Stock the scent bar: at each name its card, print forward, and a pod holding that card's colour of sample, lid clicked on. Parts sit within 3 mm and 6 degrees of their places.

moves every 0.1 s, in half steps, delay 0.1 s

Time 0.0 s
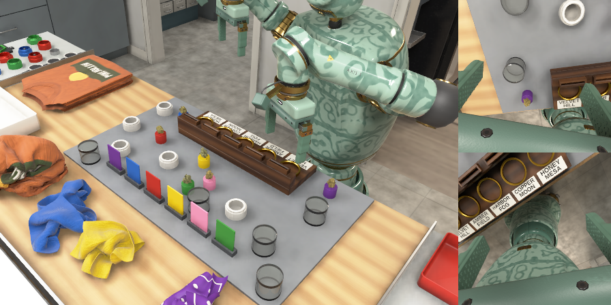C537 R504625538500600500455500589110e494586608 L533637437500600499455501589110e602602426

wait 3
Re500496500 Le500496500
Re498492502 Le502494500
Re498492502 Le502492498
R502502502e498490502 L502502502e502492498
Re498490502 Le504490498
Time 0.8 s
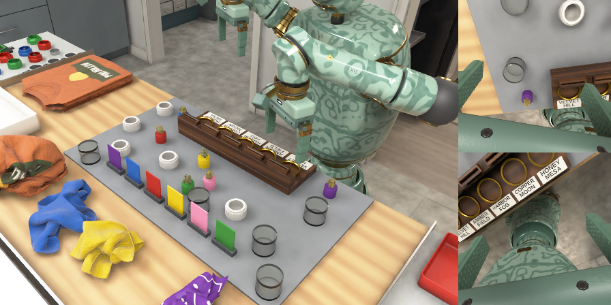C537 R504625538500600500455500589110e494584609 L533637437500600499455501589110e602601426

R500500500e498488502 Le504486500
Re500484502 Le504486500
Re500482504 L502500500e504484500
Re498482504 Le504482500
Re498480504 Le504480500
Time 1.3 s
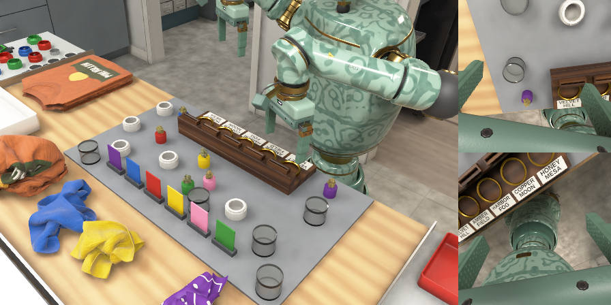C537 R504625538500600500454500589110e494579609 L533637437500600500455501589110e604596426

Re500480502 L500500500e504480500
Re500480502 Le504480500
Re500480502 Le504478502
Re500480502 Le504478502
Re500482502 Le502480500
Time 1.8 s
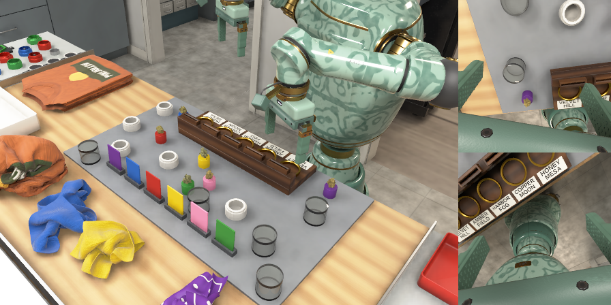C537 R504626538500600500454500589110e494574610 L533637437500600500455501589110e605590426

R500500500e500482502 Le502480502
Re500482500 Le502482502
Re500482500 Le502482502
Re500482500 L502498500e502480502
Re500482500 Le502480502
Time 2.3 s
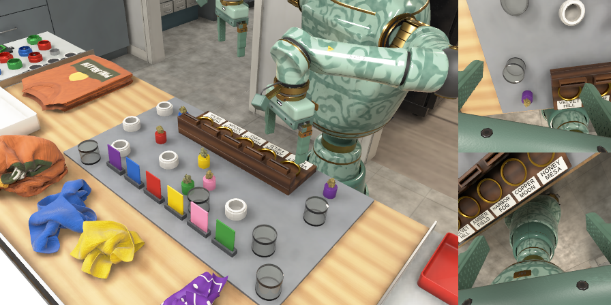C537 R504626538500600500454500589110e494569610 L533637437500600500455500589110e605585427

Re500482500 Le502480502
R500498500e500482500 Le500480502
Re500482500 Le500480502
Re500482500 Le500480502
Re500484500 L502498500e498480502
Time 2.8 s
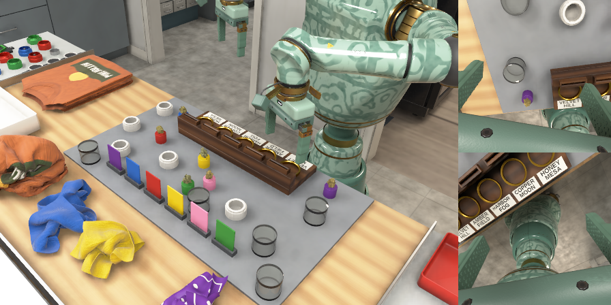C537 R504626538500600500454500589110e494564610 L533637437500600500455500589110e605579427

R500498502e500484500 L502498500498500500500e500482502
Re500484500 Le500482502
Re500484500 Le500480502
R502498500e498484500 Le498480502
Re500482498 L500498500e498480502
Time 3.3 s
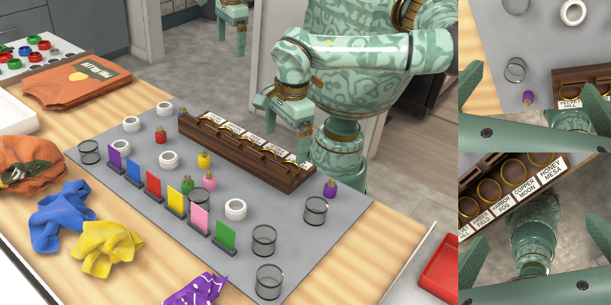C537 R504626538500600500454500589110e494560609 L533637437501600499455501589110e605575428

Re500486498 L500496500e500484502
Re500492500 Le500490502
R500496500e500492500 Le500492500
Re500494500
hold
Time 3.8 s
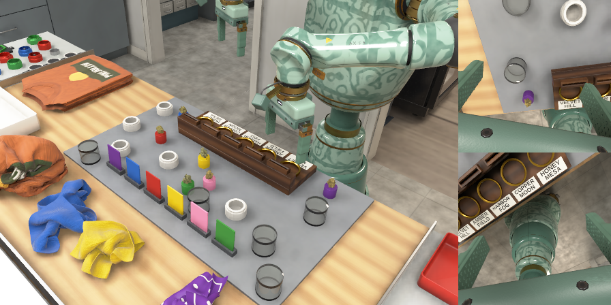C537 R504625538500600500454500589110e494557609 L533637437500600499455501589110e605571428

hold
hold
hold
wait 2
B503498504
B506495510
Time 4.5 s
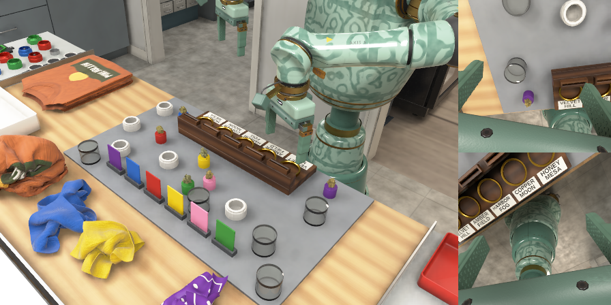C537 R504625538500600500454500589110e494557609 L533637437500600499455501589110e605571428

B510493516
B514490521
B518488526
B520486531
B523484535
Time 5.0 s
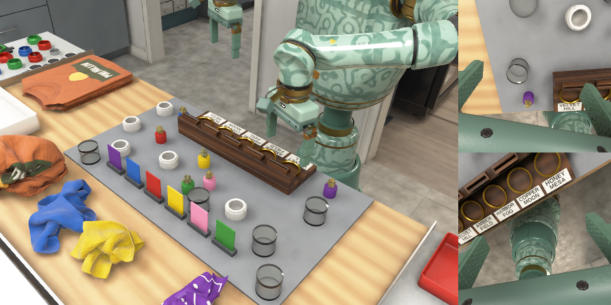C537 R497625532500600500448500585110e479557600 L534637432500600499448501585110e607571430

B524483537
B525483538
B526482539
B527482539
B526483538
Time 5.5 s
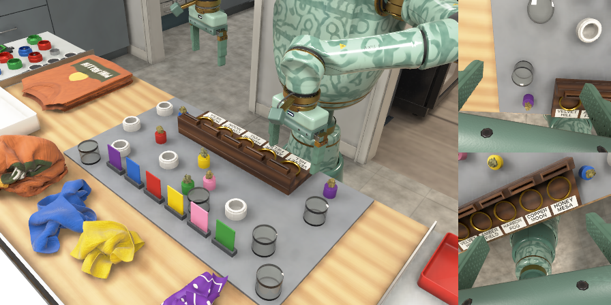C537 R487625519500600500437500578110e462557586 L537637426500600499438501578110e609571433

B524484536
B522485534
B519486530
B516488525
B513491519
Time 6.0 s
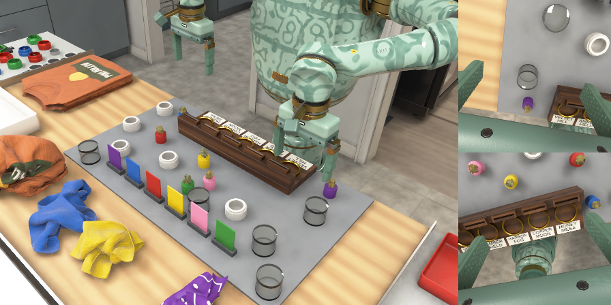C537 R478625505500600500427500569110e445557569 L540637419501600499428501569110e610571436

B509494514
B505496508
hold
hold
hold
